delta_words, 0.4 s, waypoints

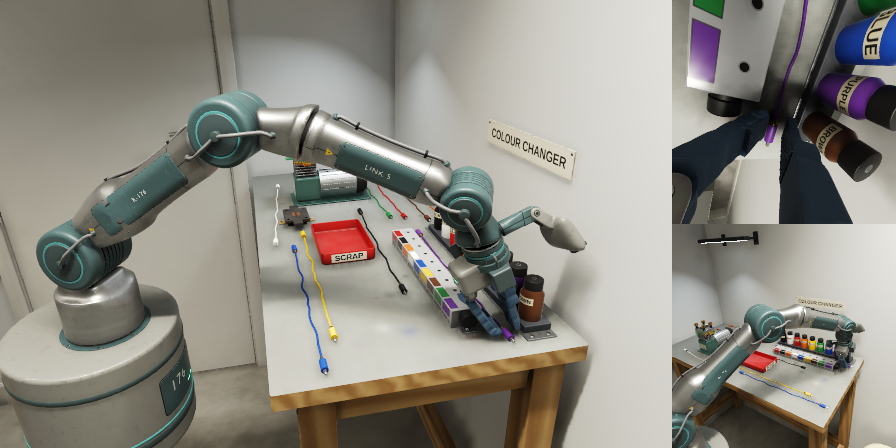R 273 482 689, 36 93 7, 91 -37 18, 21. Base. Camera 506, -2 39 92, 100 4 0

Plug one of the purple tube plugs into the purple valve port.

R left 1 down 13 B500500500
